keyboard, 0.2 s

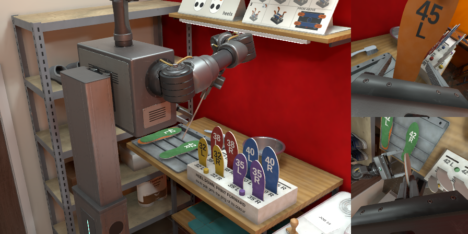R 110 625 1737, -41 91 11, 88 42 -23, 4. L 32 753 1773, 87 44 -24, -24 -6 -97, 91. Base. Camera 1722, -1 39 92, 100 4 0

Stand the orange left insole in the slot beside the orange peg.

R> d9 r1 s6 i1 q3 l1 x4 L> a11 f4 w6 q2 j3 x5
